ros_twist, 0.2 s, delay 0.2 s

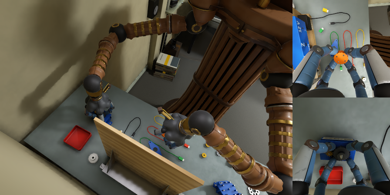R 730 -252 68, 0 0 -100, 34 94 0, 56, tips 0 -36 179, 33 0 179, 0 39 178, -36 0 179. L 564 88 210, 1 -34 -94, -50 -82 29, 35, tips 0 26 178, 27 0 179, 1 -28 179, -27 -3 179. Base. Camera 883 231 965, -41 -39 -83, -77 63 9

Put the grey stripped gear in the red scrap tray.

right_twist: {linear: {x: 0.002, y: -0.003, z: 0.006}, angular: {x: 0.00, y: 0.00, z: 0.00}}
right_gripper: {position: 0.037}
right_thumb: {thumb_x: 0.000, thumb_y: 0.000, thumb_z: 0.000}
right_index: {index_x: -0.008, index_y: 0.000, index_z: -0.002}
right_middle: {middle_x: 0.000, middle_y: -0.008, middle_z: -0.003}
right_ring: {ring_x: 0.007, ring_y: 0.000, ring_z: -0.002}
left_twist: {linear: {x: 0.000, y: 0.000, z: 0.000}, angular: {x: 0.00, y: 0.00, z: 0.00}}
left_gripper: {position: 0.020}
left_thumb: {thumb_x: 0.000, thumb_y: 0.000, thumb_z: 0.000}
left_index: {index_x: 0.000, index_y: 0.000, index_z: 0.000}
left_middle: {middle_x: 0.000, middle_y: 0.000, middle_z: 0.000}
left_ring: {ring_x: 0.000, ring_y: 0.000, ring_z: 0.000}
cmd_vel: {linear: {x: 0.000, y: 0.000}, angular: {z: 0.00}}
